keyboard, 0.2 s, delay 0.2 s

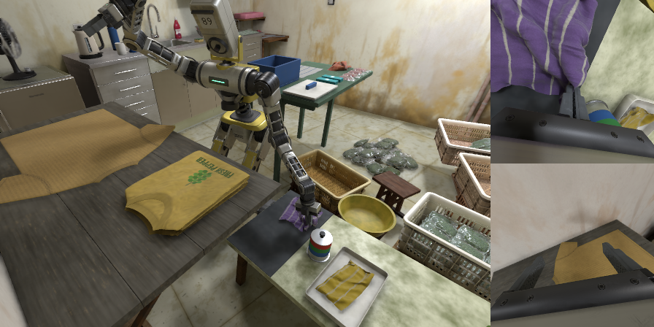R -544 102 978, -75 46 -48, -54 -1 84, 110. L 298 948 867, 16 98 -12, 78 -20 -60, 2. Base. Camera 1003, -1 56 83, 100 2 0

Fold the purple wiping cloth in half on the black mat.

L> a10 f5 w8 x2
